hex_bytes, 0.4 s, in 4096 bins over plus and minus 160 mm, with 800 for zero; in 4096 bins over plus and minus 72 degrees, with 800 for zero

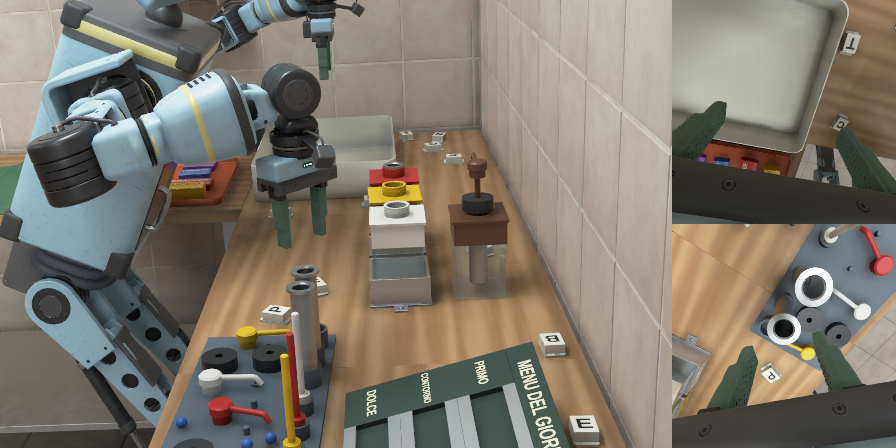R -77 463 1285, 0 100 0, -73 0 -68, 56. L -49 393 2197, 0 100 0, -4 0 -100, 110. Base. Camera 684, -2 33 94, 100 6 0

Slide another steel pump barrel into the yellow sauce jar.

8018038F38008008007D1800800800800800800007800800800
